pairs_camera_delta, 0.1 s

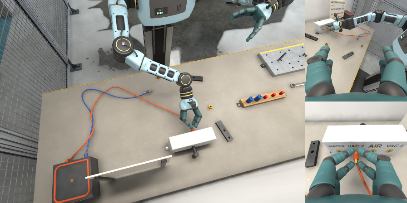R 191 111 782, 22 97 15, -97 23 -7, 4, tips 19 -10 130, 19 10 130, -19 11 130, -19 -11 130. L 427 -358 772, -81 57 13, -57 -82 6, 112, tips 19 66 131, 19 -66 131, -19 -66 131, -19 66 131. Base. Camera 828, -3 -45 -89

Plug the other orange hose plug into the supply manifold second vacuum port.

R: position x=-19 y=-47 z=-18 rotation rx=-0.3 ry=-1.1 rz=-1.1 grip=+20 thumb thumb_x=+0 thumb_y=-10 thumb_z=+1 index index_x=+0 index_y=+10 index_z=+1 middle middle_x=+0 middle_y=+11 middle_z=+2 ring ring_x=+0 ring_y=-10 ring_z=+1 | L: position x=+0 y=-1 z=+0 rotation rx=+0.0 ry=+0.1 rz=-0.1 | base forward=+0 left=+0 turn_left=+0.0
